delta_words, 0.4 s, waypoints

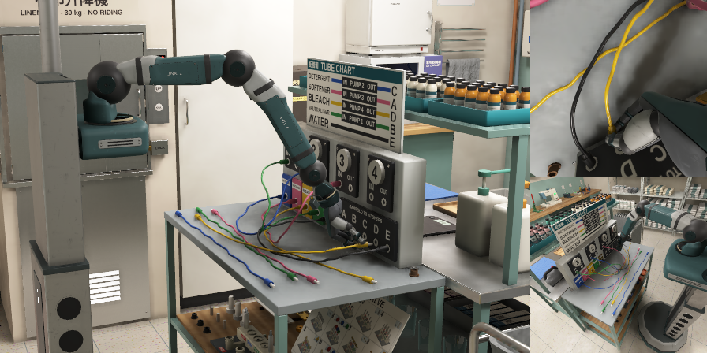R 263 654 2036, 79 48 -39, -20 80 57, 2, tips 17 35 124, 16 59 126, 7 45 62. Camera 707, 0 22 98, 100 0 0

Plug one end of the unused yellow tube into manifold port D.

R away 1 tipaway 0 close 2t499513496i502486495m500499501
